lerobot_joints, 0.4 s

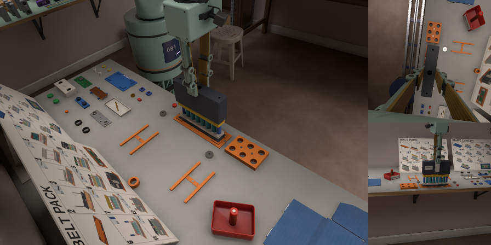R joints 29 32 109 0 39 -30, 650 -349 187, 0 0 -100, 1 -100 0, 39. Torso joints 144. Base. Camera 1051 -761 606, -54 46 -71, 71 70 -9
{"j1.pos": 29.4, "j2.pos": 31.6, "j3.pos": 109.1, "j4.pos": 0.1, "j5.pos": 39.3, "j6.pos": -30.0, "grip.pos": 22, "t1.pos": 143.7, "forward.pos": 0.0, "left.pos": 0.0, "turn_left.pos": 0.0}

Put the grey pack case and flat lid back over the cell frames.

{"j1.pos": 29.4, "j2.pos": 32.1, "j3.pos": 109.3, "j4.pos": 0.1, "j5.pos": 38.7, "j6.pos": -30.0, "grip.pos": 19, "t1.pos": 143.7, "forward.pos": 0.1, "left.pos": 0.0, "turn_left.pos": 0.0}
